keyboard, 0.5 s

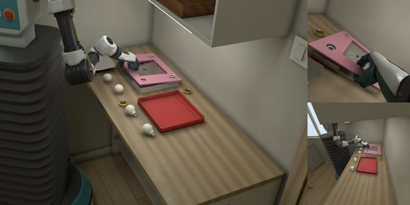R -64 982 1761, 17 98 9, 88 -19 44, 22, tips 16 30 123, 24 67 125, 6 66 124, -10 40 61, -21 40 55. Base. Camera 1033, 3 55 83, 100 -6 0

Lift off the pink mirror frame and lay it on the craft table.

> a6 r3 s3 k7 j14 x22 thumb 0 -4 2 index 0 2 1 middle 0 0 1 ring 0 1 -1 little -1 0 -3
